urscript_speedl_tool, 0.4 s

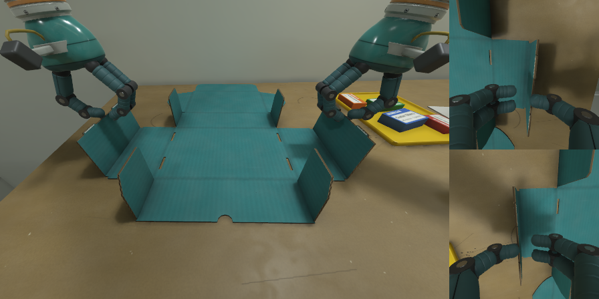R 215 159 277, -14 99 1, -99 -14 1, 16, tips 0 -15 128, 12 18 131, -12 18 131. L -210 158 280, 13 99 0, -99 13 0, 17, tips 0 16 128, 12 -18 130, -12 -18 130. Base. Head 0 40. Camera 235, 0 64 77, 100 0 0

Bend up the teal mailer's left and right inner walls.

speedl(in_tool([-0.001, -0.090, -0.002, 0.00, 0.00, 0.00]), a=5) # right
rq_move(210) # right
set_thumb([0.000, -0.006, 0.003]) # right
set_index([0.000, 0.000, 0.000]) # right
set_middle([0.000, 0.000, 0.000]) # right
speedl(in_tool([-0.001, 0.089, -0.001, 0.00, 0.00, 0.00]), a=5) # left
rq_move(213) # left
set_thumb([0.000, 0.005, 0.003]) # left
set_index([0.000, 0.000, 0.000]) # left
set_middle([0.000, 0.000, 0.000]) # left
set_base([0.000, 0.000, 0.000])
set_head([0.00, 0.00])
